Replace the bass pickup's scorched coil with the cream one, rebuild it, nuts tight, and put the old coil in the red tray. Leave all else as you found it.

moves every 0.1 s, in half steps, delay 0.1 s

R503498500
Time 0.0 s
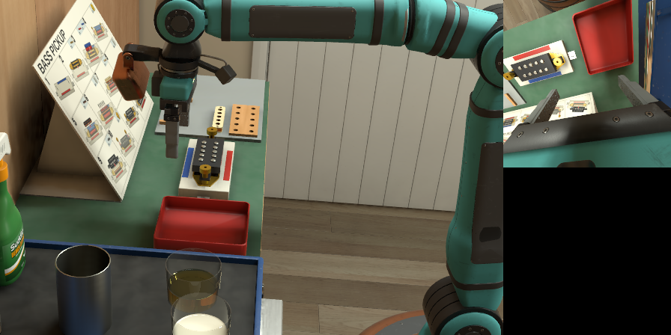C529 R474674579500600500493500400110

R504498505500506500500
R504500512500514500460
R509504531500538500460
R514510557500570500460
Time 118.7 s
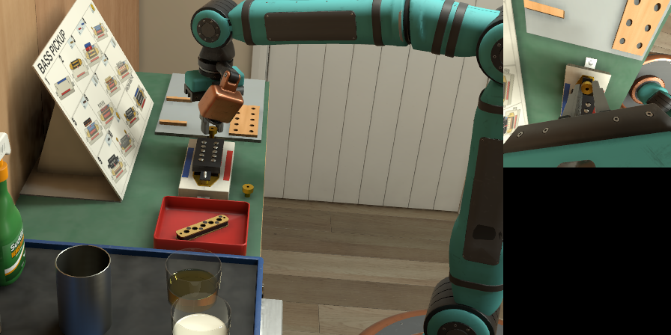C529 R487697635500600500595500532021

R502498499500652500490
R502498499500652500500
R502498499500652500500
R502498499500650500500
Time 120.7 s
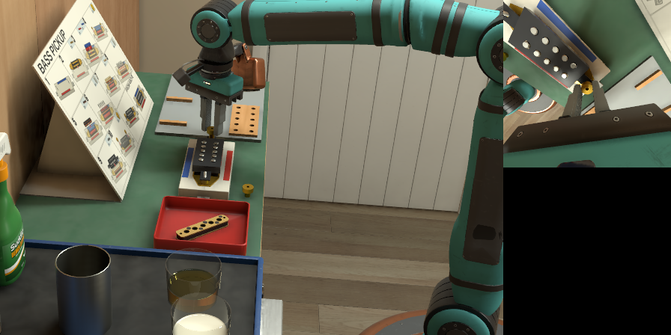C529 R487697635500600500431500572021

R503498500500650500500
R502496499500636500513
R502496499500558500500
R502496499498470501500
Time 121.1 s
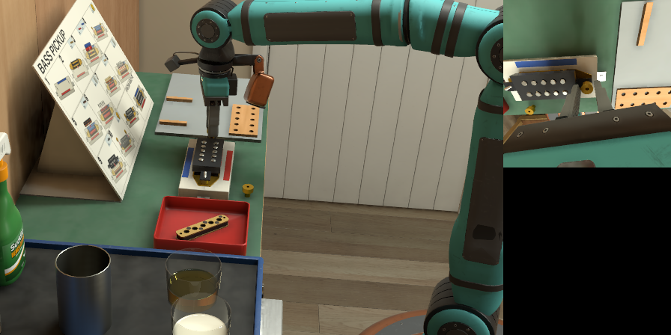C529 R487697635500600500492500600033

R502498499498396501500
R503498500500364500500
R503498500500352500500
R502498499500350500500
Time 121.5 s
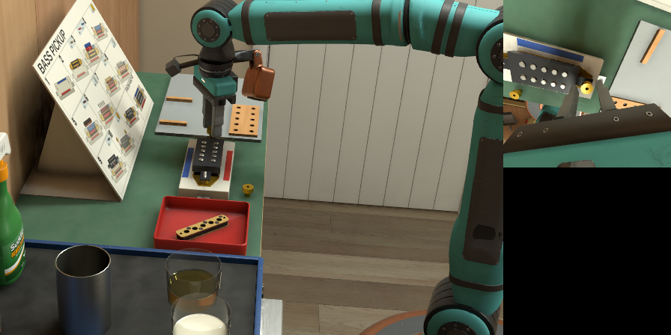C529 R487697635500600500447500585034

R502498499500348500500
R502498499501348502500
R502498499501348502500
R502498499501350502500
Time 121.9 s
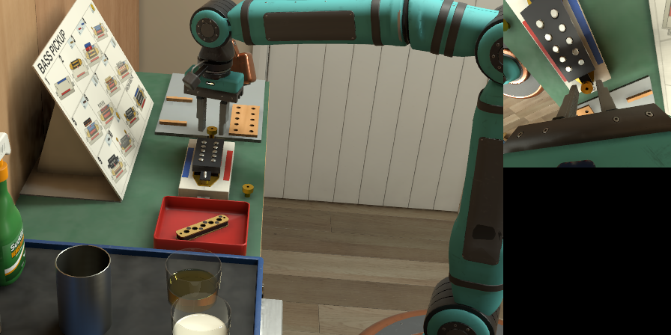C529 R487697635500600500400500507034

R502498499500350500500
R502498499500350500500
R502496499500348500500
R502496499500348500500
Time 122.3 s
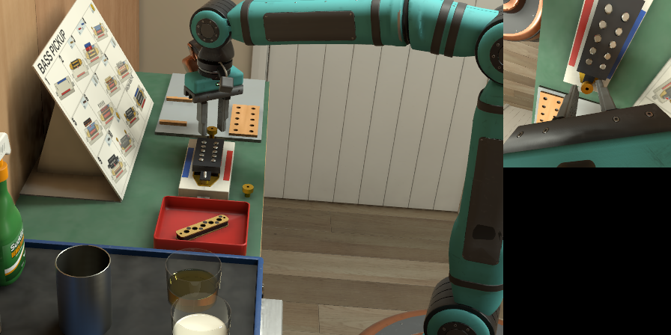C529 R487698635500600500428500431034

R502496499498348501500
R502498499498350501500
R503498500498350501500
R503498500500350500500
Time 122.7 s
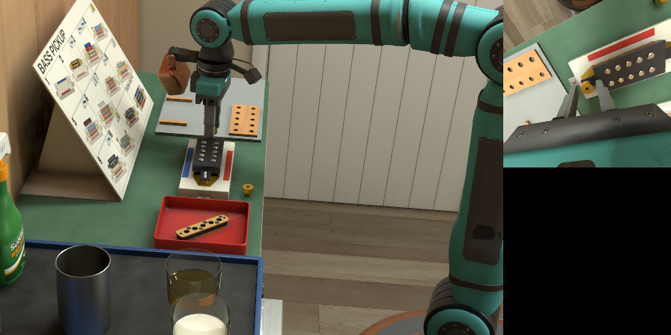C529 R487697635500600500502500400034

R503498500500348500500
R502498499500348500500
R502498499500348500500
R502498499498350501500
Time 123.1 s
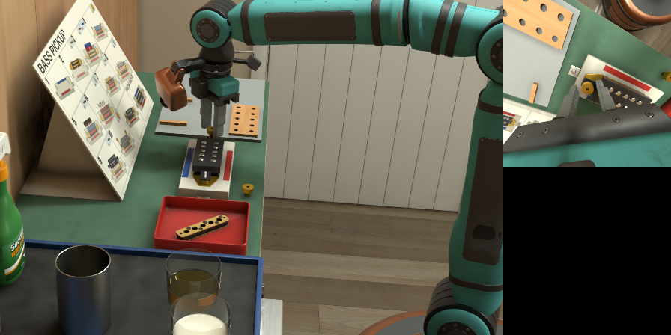C529 R487697635500600500576500435034

R502498499498350501500
R502498499500350500500
R502496499500350500500
R502496499500348500500
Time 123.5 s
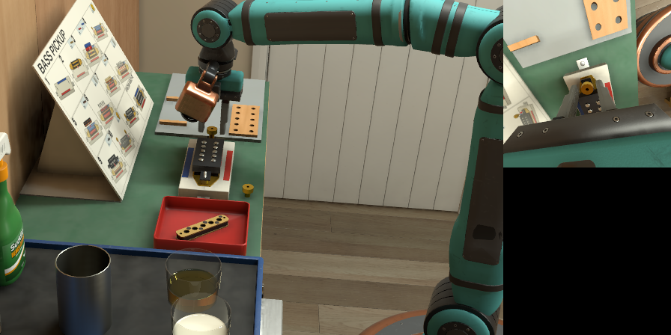C529 R487697635500600500600500501034

R502496499500348500500
R502498499500356500500
R502498499500396500500
R502498499500440500500
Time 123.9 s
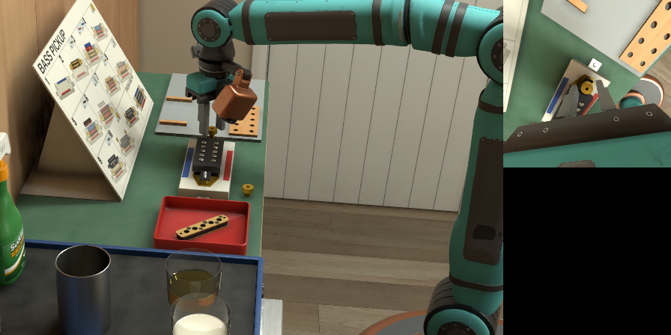C529 R487697635500600500563501578034

hold
hold
hold
hold
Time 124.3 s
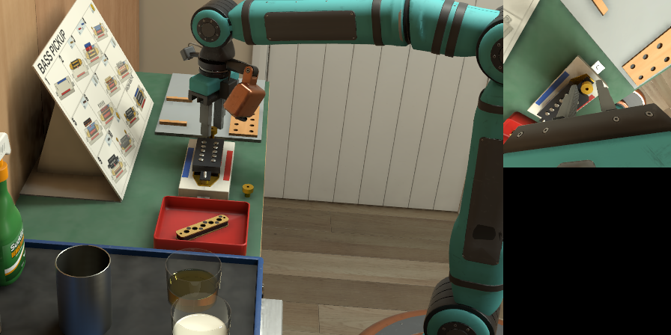C529 R487697635500600500554501584034

R502498499502546499479
R502498499500594500500
R502498499500632500500
R503498500500646500500
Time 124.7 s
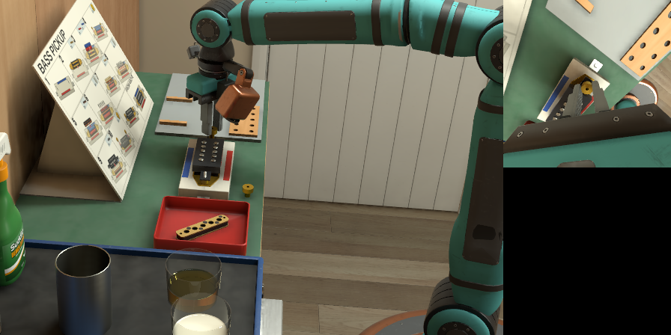C529 R487697635500600500575500566020

R502498499500650500500
R502498499500650500500
R502498499500650500490
R502498499500650500500
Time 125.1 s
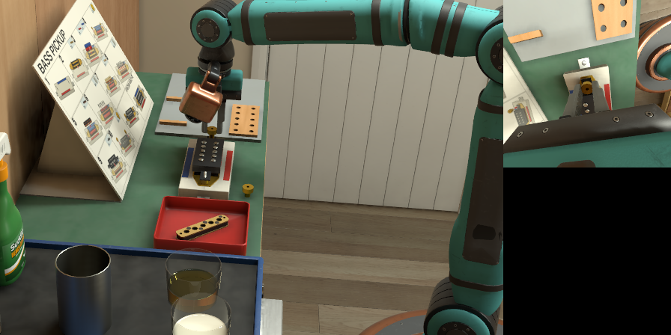C529 R487697635500600500598500480020

R502498499500652500500
R502498499500652500500
R502498499500652500500
R502498499500650500500
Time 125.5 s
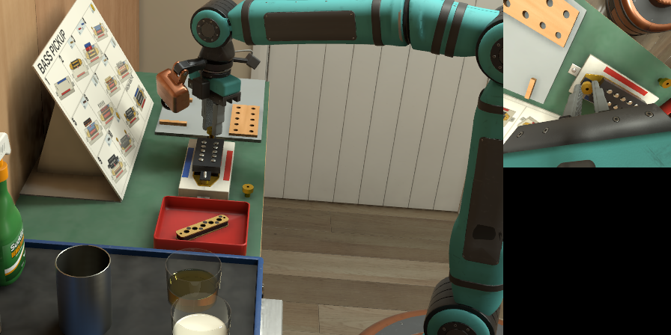C529 R487697635500600500560500420020

R502498499500650500500
R502498499500650500500
R502498499502652499500
R502498499502652499500
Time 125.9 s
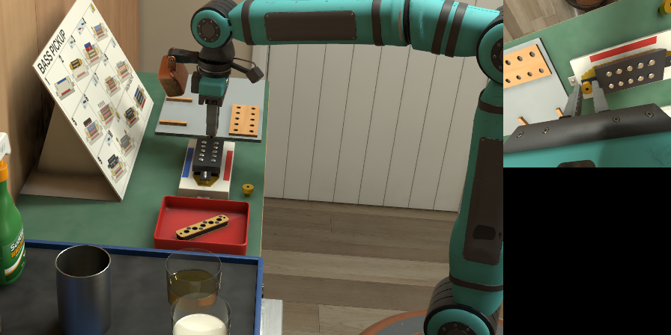C529 R487697635500600500481500402020

R502498499502652499500
R502498499500652500500
R502498499500650500500
R503498500502650499500
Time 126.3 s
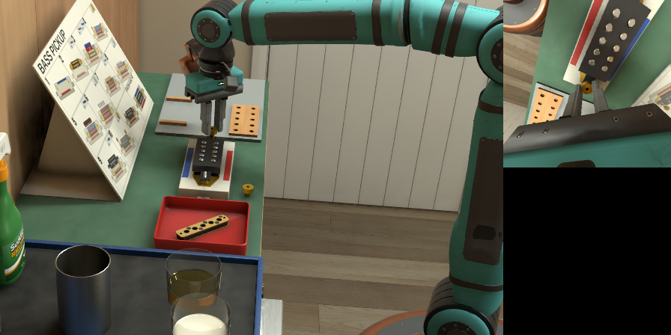C529 R487697635500600500414500448020

R503498500502650499500
R503498500500652500500
R503498500500652500500
R503498500500652500500
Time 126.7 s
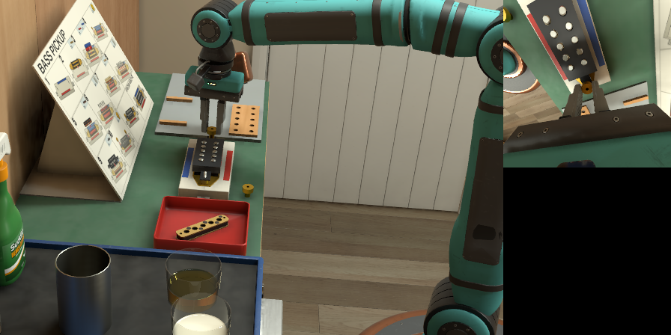C529 R487697635500600500408500538020

R503498500500652500500
R503498500499652498500
R503498500499650498500
R503498500499636498514
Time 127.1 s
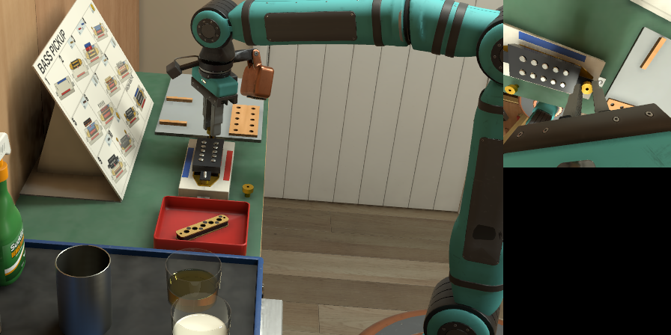C529 R487698635500600500457500590020

R503498500500558500500
R502498499500470500500
R502498499500396500500
R502498499500364500500
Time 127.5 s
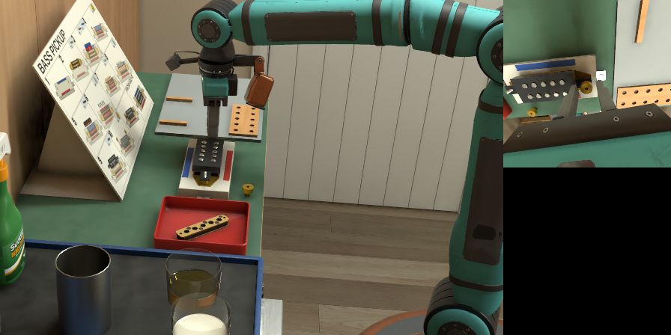C529 R487698635500600500483500598034

R502498499500352500500
R502498499500350500500
R502498499500348500500
R502498499500348500500
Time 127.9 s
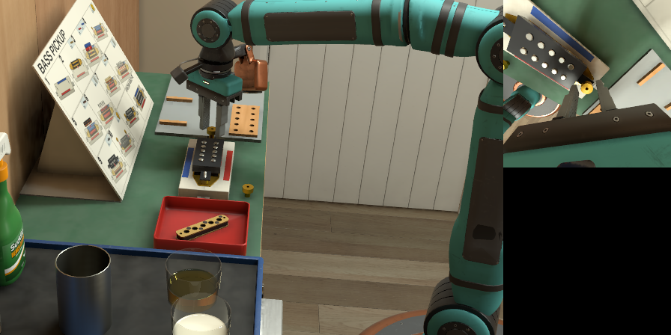C529 R487698635500600500417500556034

R502496499500348500500
R502496499500350500500
R502496499501350502500
R503498498501350502500
